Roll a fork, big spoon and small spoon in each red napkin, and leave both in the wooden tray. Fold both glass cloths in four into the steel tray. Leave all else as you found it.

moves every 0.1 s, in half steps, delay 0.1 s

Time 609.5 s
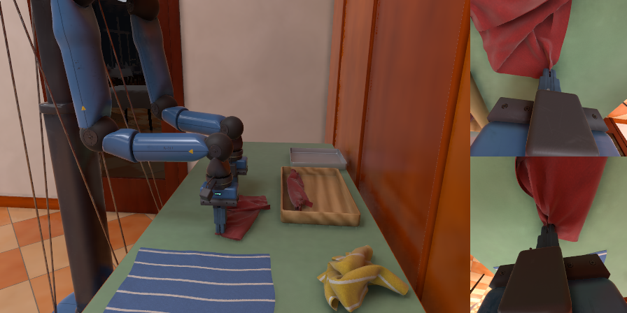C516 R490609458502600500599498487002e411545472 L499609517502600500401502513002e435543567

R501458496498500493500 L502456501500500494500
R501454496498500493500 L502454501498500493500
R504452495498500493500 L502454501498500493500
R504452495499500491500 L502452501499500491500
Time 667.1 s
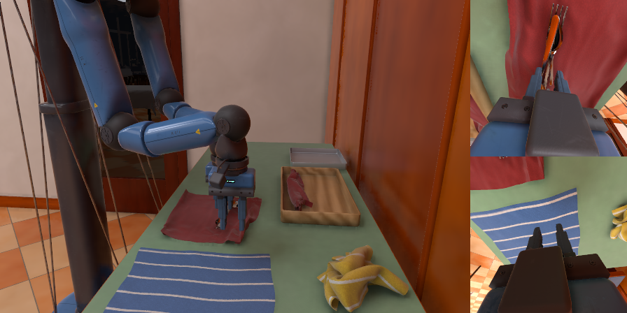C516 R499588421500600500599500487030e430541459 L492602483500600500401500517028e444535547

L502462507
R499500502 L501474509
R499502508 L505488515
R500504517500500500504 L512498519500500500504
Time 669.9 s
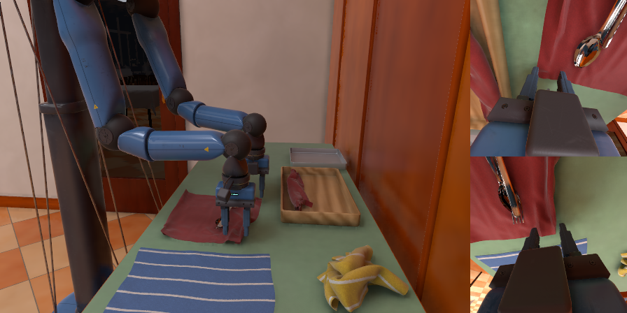C516 R501607448500600500599500487039e424543468 L516607509500600500401500513036e452536555

R500520500 L500518500
R500516500 L500514500
R500508500 L500508500
hold
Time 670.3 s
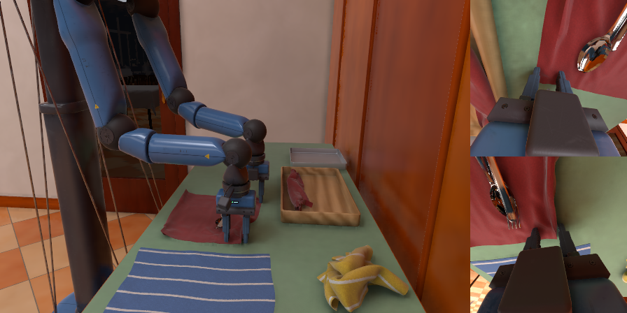C516 R501611448500600500599500487039e425543468 L516611509500600500401500513035e453535555

hold
R500502500500500500490 L500504500500500500490
R500502500500500500481 L500504500500500500490
L500504500500500500490
L500504500500500500490
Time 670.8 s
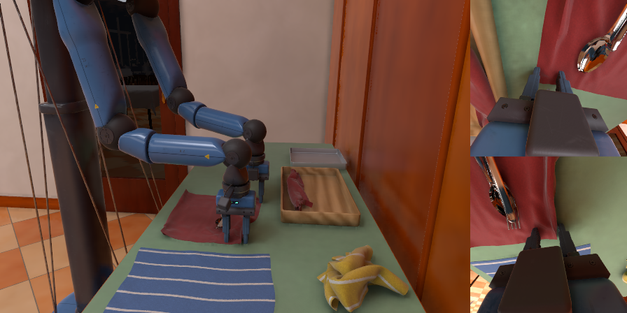C516 R501611448500600500599500487038e425543468 L516611509500600500401500513025e453535555

hold
hold
R502502501500500500497 L499504502500500500492
hold
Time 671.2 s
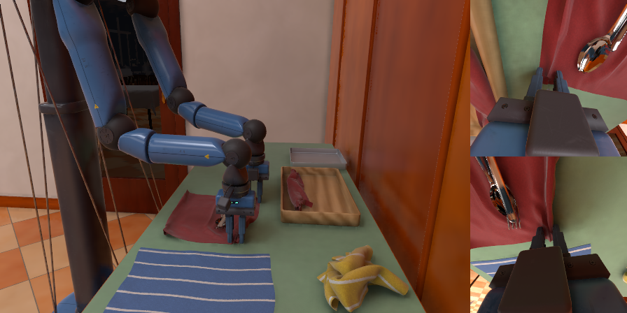C516 R501611448500600500599500487020e425543468 L516611509500600500401500513026e453535555

hold
L500504500
hold
hold
R501502498501500498492 L500504500499500502491
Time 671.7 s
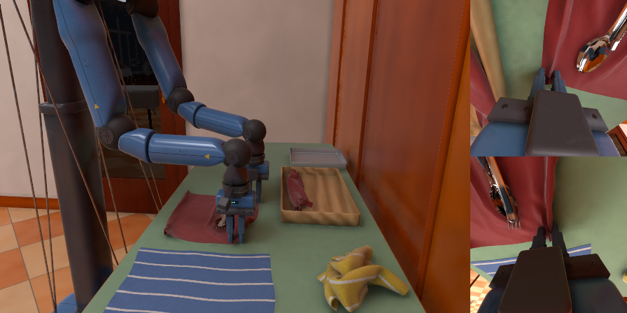C516 R501611448499600500599501487017e425543468 L516611509500600500401500513018e453535555

R501502498501500498492 L500504500499500502491
R502502501500500500492 L499504502500500500495
hold
R502502501500500500494
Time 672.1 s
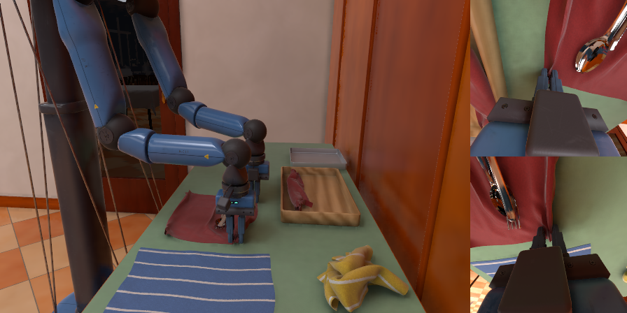C516 R501611448500600500599500487012e424543468 L516611509500600500401500513008e453535555

hold
hold
hold
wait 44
R500498500501500498500 L496498501501500498500
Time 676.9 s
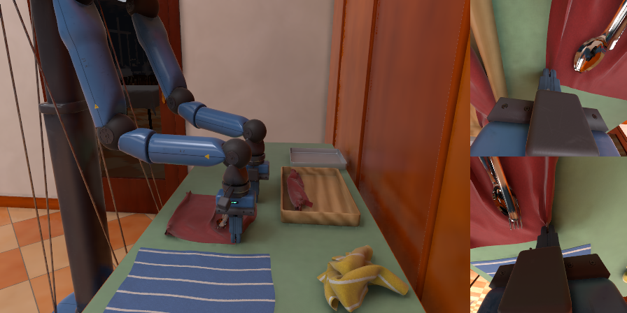C516 R501611448500600500599500487003e424543468 L516611509500600500401500513002e453535555

R498492499499500496500 L493492502
R496486501499500496500 L493484502499500496500
R493482502500500494500 L493478502498500493500
R491478501499500491500 L491476501498500493500
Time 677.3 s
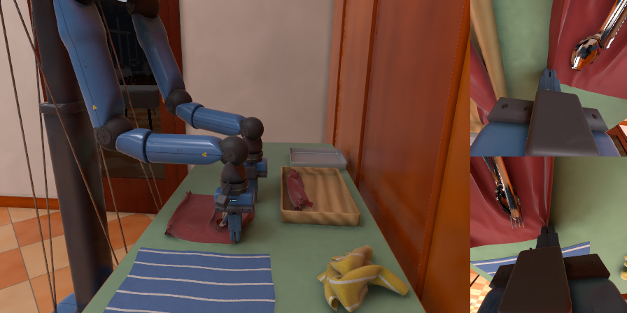C516 R500609448503600500599497487003e421544468 L514608509504600499401504513002e449537557

R491478501498500493500 L489476502500500494500
R492480499498500493500 L489476502501500492500
R492480499499500491500 L489478502499500491500
R491482501499500491500 L489480502499500491500
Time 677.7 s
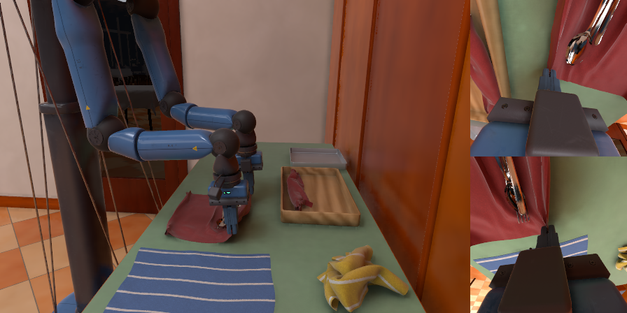C516 R498605448509600499599491487003e417544469 L512604509509600499401509513002e445539559

R491486501499500491500 L489482502499500491500
R489488500499500491500 L487484502499500491500
R487488502499500491500 L485486501499500491500
R487490502500500489500 L482488502500500489500
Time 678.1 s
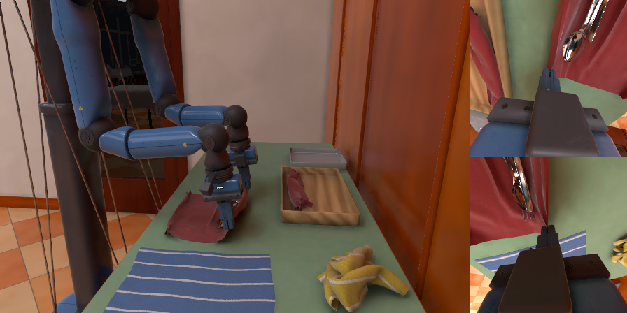C516 R496601448517599498598483487003e409545471 L509599510517599498402517513002e438541563

R485490501500500489500 L482488502498500489500
R482490502498500489500 L480490503498500489500
R482492504498500489500 L480492503498500489500
R482496504498500489500 L480494503498500489500
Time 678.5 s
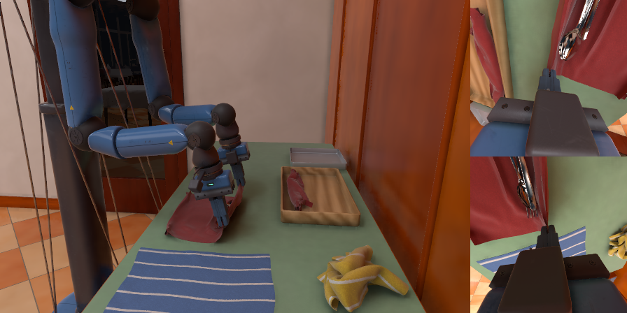C516 R492599449524597497596476487003e403545473 L505597510524597497404525513002e434543567

R482498502498500487500 L480496503498500489500
R483498500498500487500 L480500503500500489500
R483500500500500489500 L480504502500500489500
R482504502500500489500 L480504502498500487500
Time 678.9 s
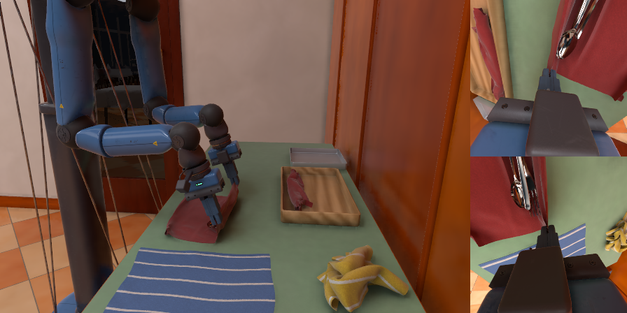C516 R489599449533594496593467488003e394544476 L501597511533594495406533513002e428544572

R480506503498500489500 L478508503498500487500
R480506502498500489500 L478508503500500489500
R482506502498500489500 L480508503500500489500
R482506502500500489500 L482510504498500489500
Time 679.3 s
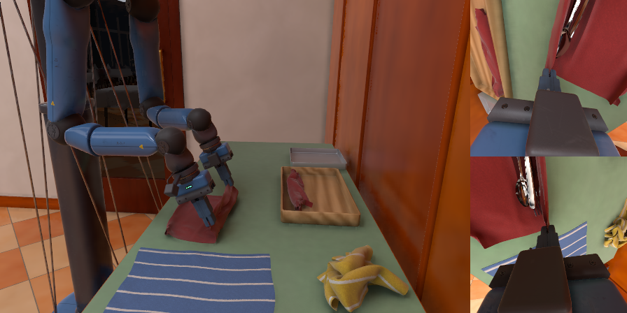C516 R485600450541591495590459488003e386542479 L496598512541591495410542512002e422545577

R482508502500500489500 L482510502497500490500
R484510503498500489500 L482512502497500490500
R484510503498500489500 L482514502498500489500
R482514502500500489500 L482518504500500489500
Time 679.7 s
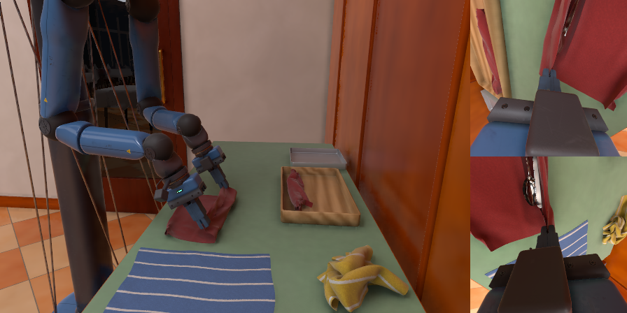C516 R480602450549587494586450489003e378539484 L491602512550586493414550511002e418545583

R482516502500500489500 L482518504500500489500
R484516503497500490500 L483518505499500491500
R484514503499500491500 L486516504499500491500
R491508501 L489514502498500493500
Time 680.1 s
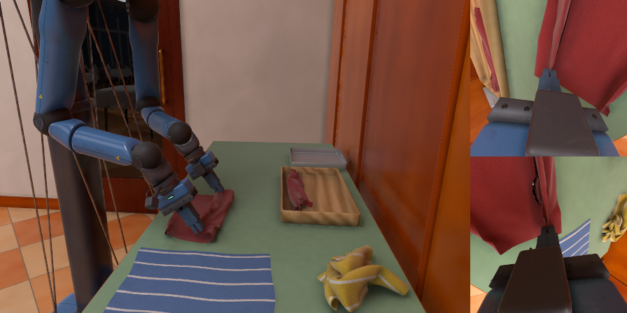C516 R477605451555583493582444489003e375538486 L488605513555583493418556511002e417544586

L491510501498500495500
L496506501
L500502500501500498500
hold
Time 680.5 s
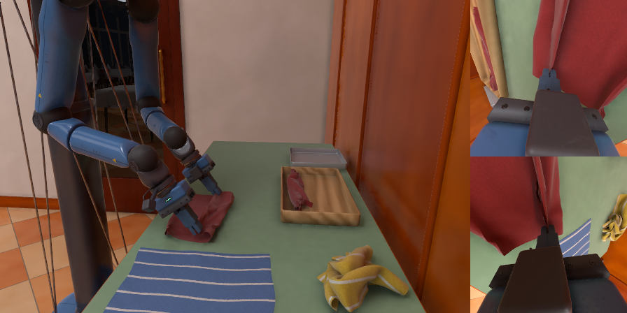C516 R476606451556582493582443489003e373537488 L487607513558581492420559511002e416544587

hold
R500498500499500502507 L499498502500500500507
R502498501499500504515 L499496502500500500516
R503498499501500504500 L500496500
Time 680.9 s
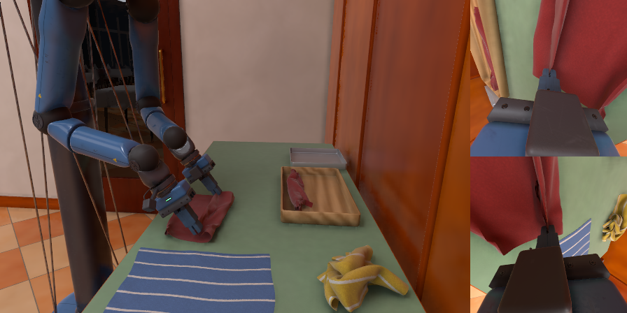C516 R477606451555583493582444490004e374537487 L487607513558581492420559511004e416544588

R501496498502500507500 L500494500
R500494500502500511500 L498490499501500503500
R498490499502500513500 L497488501502500507500
R496482501502500518500 L495482502500500511500
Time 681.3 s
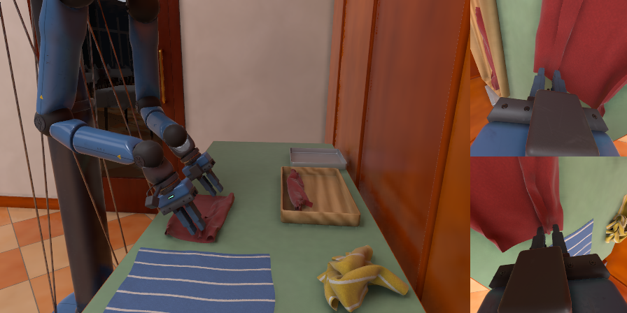C516 R477605451549587494586451489018e376538486 L486605514556582493418557511018e416544587

R494478500503500522500 L492478504501500515500
R492478499503500522500 L490478505502500518500
R490478499503500522500 L488476504503500520500
R489480500503500522500 L486480504503500520500
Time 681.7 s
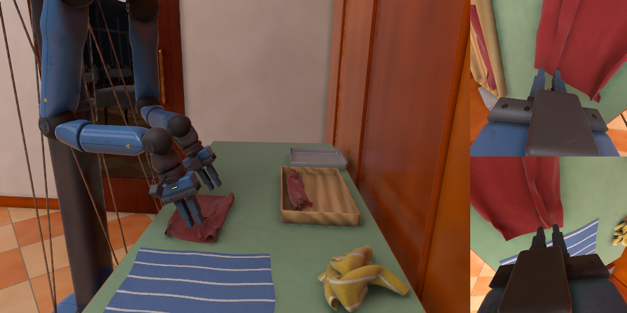C516 R475600451536593496593464488018e379540483 L484600514547588494413547512018e416544587

R489484502503500522504 L486484504503500520504
R486490504502500520500 L482488504503500520500
R480492508503500516508 L478490503503500520508
R475492512503500516500 L473492503503500522500
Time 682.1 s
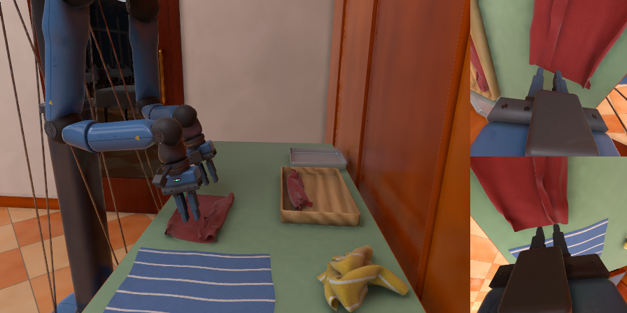C516 R471597452519598498597480487026e385542480 L480597515531595496406531513026e417545584

R471492515503500516504 L467494503503500522504
R468494519501500515500 L463496504503500522500
R465496522501500515504 L462496506504500525504
R467496520502500513500 L466494505503500522500
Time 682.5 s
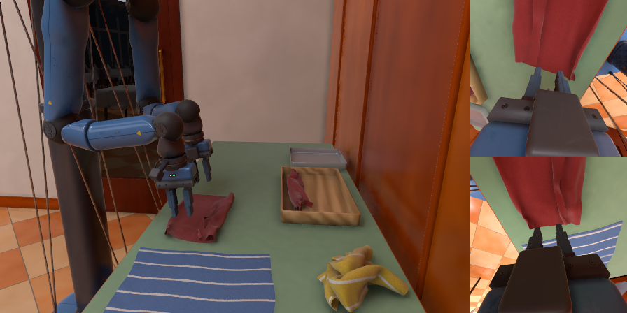C516 R465596455509600499599491487034e384542479 L473596516516599498402516513034e418545583

R470496519502500511504 L469494504502500520504
R476496515501500509500 L473496503503500516500
R482498510500500506500 L480498502502500511500
R489498507501500504500 L489500500502500507500
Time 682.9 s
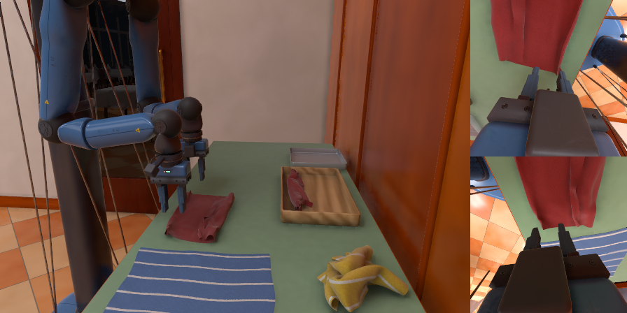C516 R459595459501600499599499487038e381541479 L467595517502600500401502514038e419545581

hold
hold
hold
R498508499 L495506502
R494516498 L491514507
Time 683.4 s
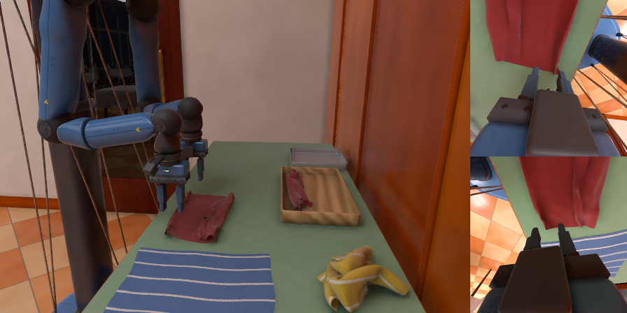C516 R458595459500600500599500487038e381541479 L466595517500600500401500514038e419545581

R490520499 L488520511
R490524499 L484524509
R490526499 L483526511
R490526499 L485528512
